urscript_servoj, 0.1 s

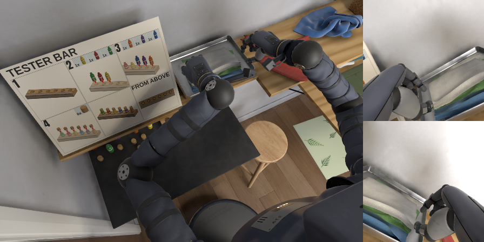R joints 52 45 -26 121 40 -89 44, 575 -232 466, 34 12 -93, 94 -3 34, 10, tips 15 29 124, 15 65 125, 6 43 74, -10 40 66, -21 39 60. L joints 73 10 -58 105 23 -97 67, 582 -49 465, 33 -16 -93, -94 3 -34, 11, tips 16 -29 125, 15 -65 125, 7 -43 74, -10 -40 66, -21 -39 59. Torso joints 819. Base. Camera 200 219 1085, 38 -20 -90, -47 -88 0
servoj([0.9058, 0.7832, -0.4507, 2.1091, 0.6929, -1.5540, 0.7752]) # right
rq_move(228) # right
set_thumb([0.015, 0.029, 0.124]) # right
set_index([0.015, 0.065, 0.125]) # right
set_middle([0.006, 0.043, 0.074]) # right
set_ring([-0.010, 0.040, 0.066]) # right
set_little([-0.021, 0.039, 0.060]) # right
servoj([1.2668, 0.1710, -1.0155, 1.8276, 0.3999, -1.6909, 1.1608]) # left
rq_move(227) # left
set_thumb([0.016, -0.029, 0.125]) # left
set_index([0.015, -0.065, 0.125]) # left
set_middle([0.007, -0.043, 0.074]) # left
set_ring([-0.010, -0.040, 0.066]) # left
set_little([-0.021, -0.039, 0.059]) # left
set_torso([0.819])
set_base([0.000, 0.000, 0.0000])

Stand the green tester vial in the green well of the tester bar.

servoj([0.9063, 0.7831, -0.4462, 2.1124, 0.6945, -1.5528, 0.7786]) # right
set_index([0.015, 0.064, 0.125]) # right
set_middle([0.006, 0.044, 0.074]) # right
servoj([1.2692, 0.1711, -1.0168, 1.8334, 0.3973, -1.6966, 1.1602]) # left
set_thumb([0.016, -0.028, 0.125]) # left
set_ring([-0.010, -0.041, 0.065]) # left
set_base([0.000, 0.000, -0.0002])
